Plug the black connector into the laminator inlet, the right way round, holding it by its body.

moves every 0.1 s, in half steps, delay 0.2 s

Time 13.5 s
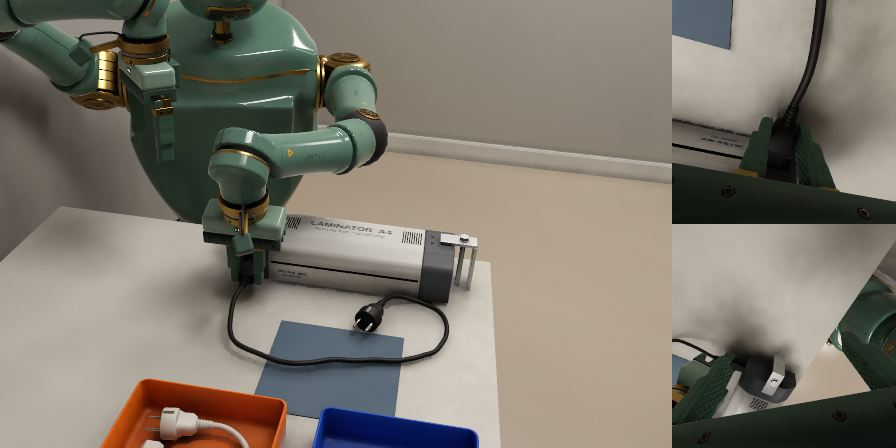C529 R439607494500600499447501585110e374568523 L475651472501599516401498513024e517612521

L499502504
L499500504
R501498502
L499502498
L498504492504498501500
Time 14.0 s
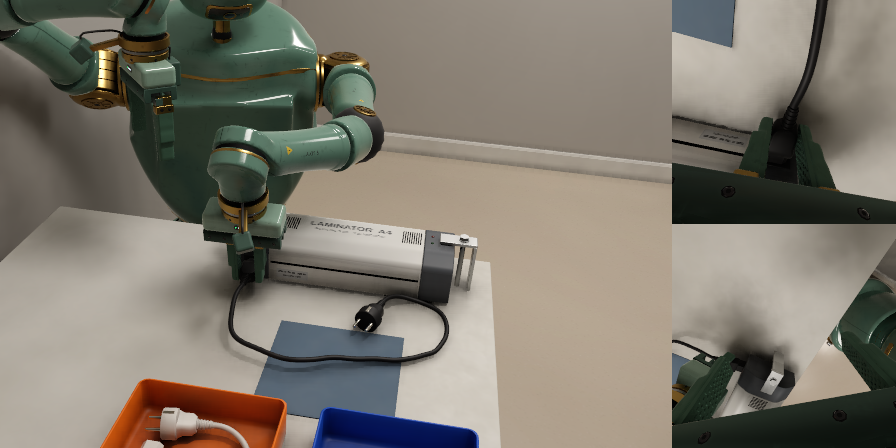C529 R438608493500600499447501585110e374568523 L475651472502598518401500514024e515611521

L498502492
hold
L501498502
hold
hold
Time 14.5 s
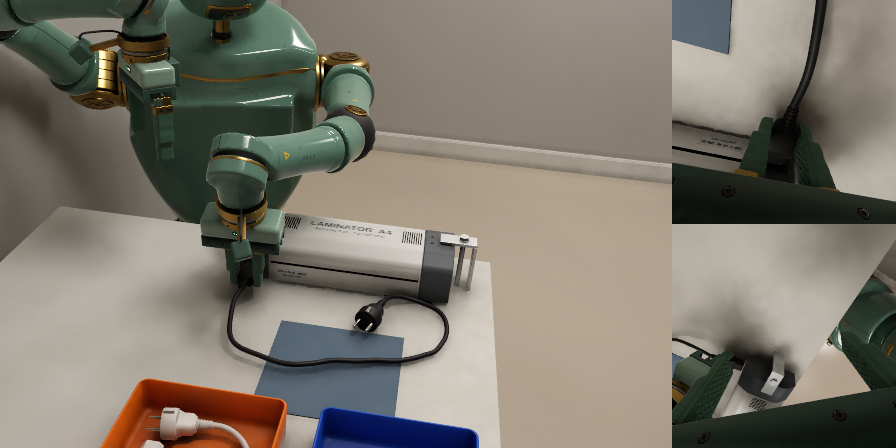C529 R438608493500600499447501585110e374568523 L475652471502598520401499513024e512611520

L501498502502500499500
L501498502506500498500
L501498502508500498500
L501498502508500498500
L501498502508500498500
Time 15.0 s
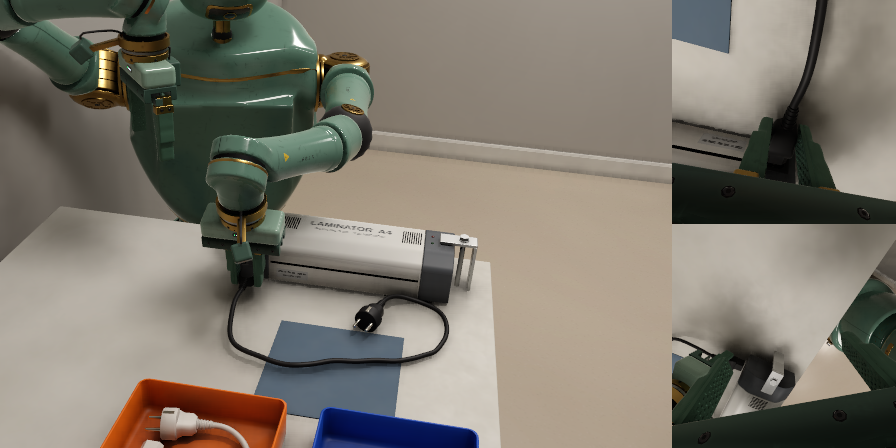C529 R438608493500600499447501585110e374568523 L475652471502597524401499513024e509610520

L501498504506500498500
L500498506504500499500
L502498508
L502498508
L500498508502498499500
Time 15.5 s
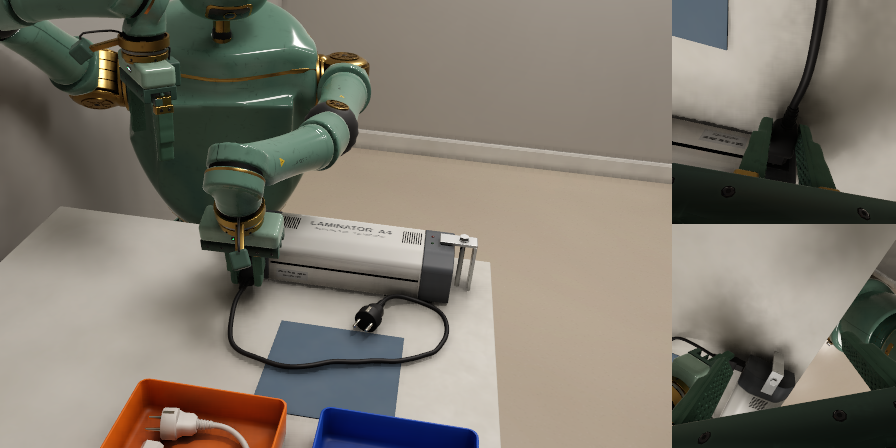C529 R438608493500600499447501585110e374568523 L475652472504596528401500514024e505610521

L500498508
L500498506
L500498506
hold
L501498502500500500500
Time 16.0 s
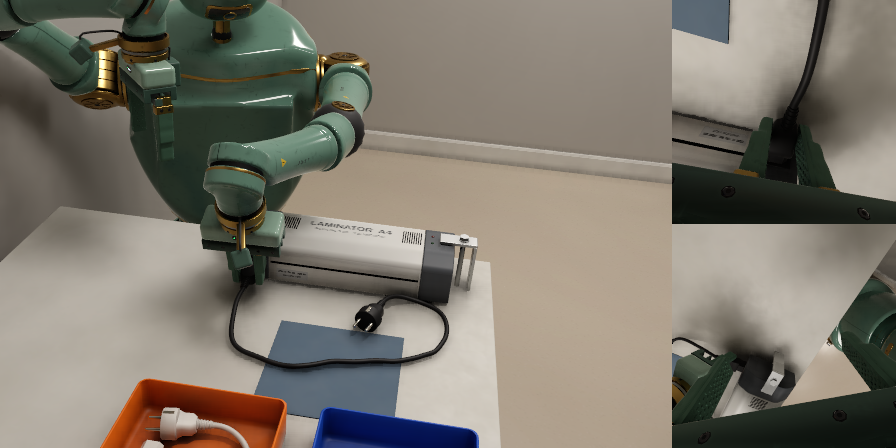C529 R438608493500600499447501585110e374568523 L475653473504596529401500513024e507610520

hold
hold
hold
hold
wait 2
L499498504501500502500
